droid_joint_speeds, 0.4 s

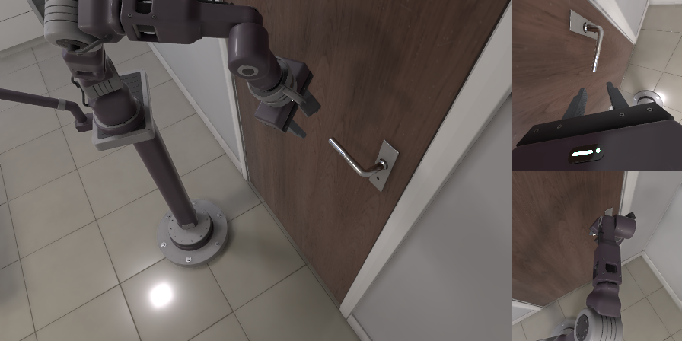R joints -14 40 63 80 -14 60 -152, 382 409 1116, -21 43 -88, 61 -64 -47, 45. Camera 824 228 1635, -56 9 -82, 25 97 -7

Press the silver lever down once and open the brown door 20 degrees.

[-0.10, 0.57, -0.09, -0.15, 0.10, -0.49, 0.14, 0.59]
